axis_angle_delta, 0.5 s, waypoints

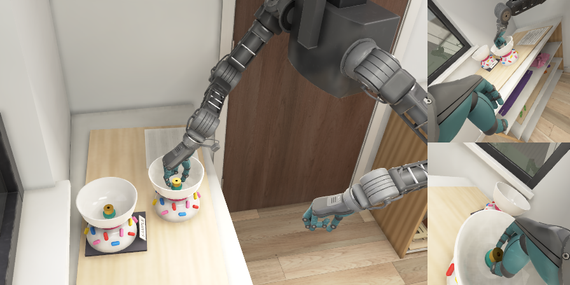R 578 37 128, 0 0 -100, 100 0 0, 19, tips 13 24 124, 17 71 125, 6 45 67, -10 41 59. L 320 448 212, 0 0 -100, -77 64 0, 30, tips 15 -25 124, 23 -69 126, 6 -69 125, -10 -40 66. Base. Camera 1008 1047 1183, -38 -68 -63, -89 45 4

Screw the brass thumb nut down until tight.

right position: 0.0 0.0 0.0; rotation: -0.56 0.62 -0.55 0.1; gripper: 0.0; thumb: -0.9 1.8 0.0; index: 1.0 -1.7 -0.2; middle: 0.0 0.0 0.3; ring: 0.0 0.0 0.3
left position: 0.0 0.0 0.0; gripper: 3.0; thumb: 0.0 0.0 0.0; index: 0.0 -0.1 0.0; middle: 0.0 -0.1 0.0; ring: 0.0 0.0 0.0
base: 0.0 0.0 0.0
